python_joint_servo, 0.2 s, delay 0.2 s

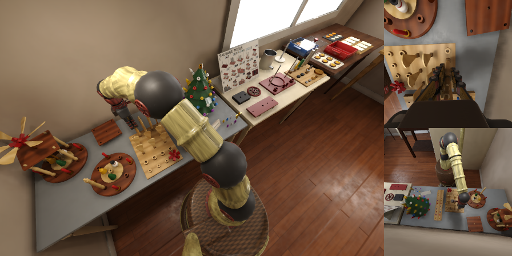R joints -29 25 24 73 -2 59 -70, 617 312 892, 0 -4 -100, 99 17 -1, 16. Torso joints 112. Base. Camera 43 169 1589, 50 -21 -84, -38 -92 0
arm.servo_j([-0.502, 0.443, 0.421, 1.268, -0.041, 1.028, -1.220])
arm.gripper.move(0.016)
torso.move(0.112)
base.move(0.000, 0.000, 0.000)

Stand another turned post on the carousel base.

arm.servo_j([-0.503, 0.440, 0.418, 1.267, -0.041, 1.035, -1.220])
arm.gripper.move(0.000)
